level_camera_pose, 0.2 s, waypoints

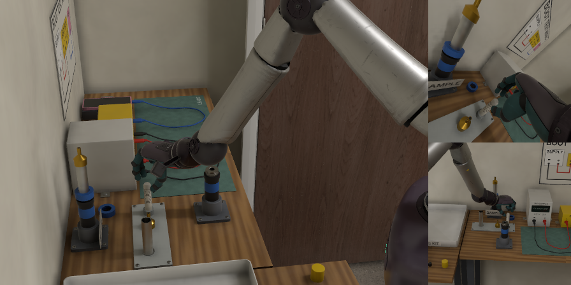R -148 679 1062, -26 93 25, -68 -36 64, 30, tips 15 24 125, 24 69 125, 6 70 125, -10 40 66, -21 39 59. Camera 779, 0 48 88, 100 -1 0
R463670515474593525432464564030t500500500i500500500m500500500r500500500l500500500

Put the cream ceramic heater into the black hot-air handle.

R463676516474593525432464564030r500500499l501500500
